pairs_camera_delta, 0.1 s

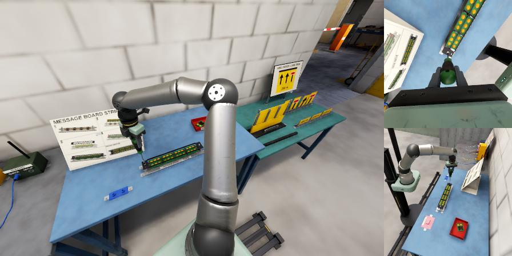R -265 73 660, -3 78 63, 85 35 -39, 31. Base. Camera 713, 0 -75 -66

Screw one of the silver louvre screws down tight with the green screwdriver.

position x=+0 y=+3 z=+2 rotation rx=+0.0 ry=+22.2 rz=+18.6 grip=-9 | base forward=+0 left=+0 turn_left=+0.0
